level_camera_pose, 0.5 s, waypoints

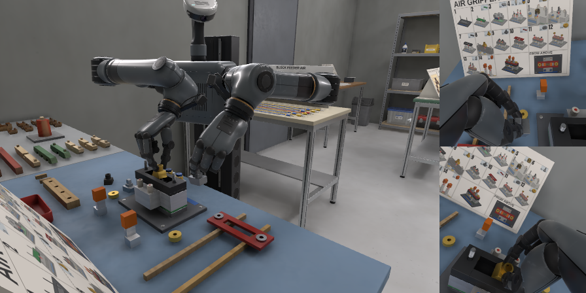R -155 258 658, 7 98 -20, -73 -8 -67, 2, tips 17 32 123, 24 57 124, 6 45 64, -14 43 57. L -44 230 563, -36 90 25, 33 -12 94, 0, tips 17 -36 123, 24 -55 125, 6 -45 63, -14 -43 56. Base. Camera 375, 0 30 95, 100 0 0
R461564415507598480427492433002t500500500i500500500m500500500r500500500 L489557391464590525533488594000t500500500i500500500m500500500r500500500 B500500500

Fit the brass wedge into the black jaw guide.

R461567414514598489426503432000t503514496i499488495 L489557391464590524533488594000t505483494i498518492r500501500 B500500499
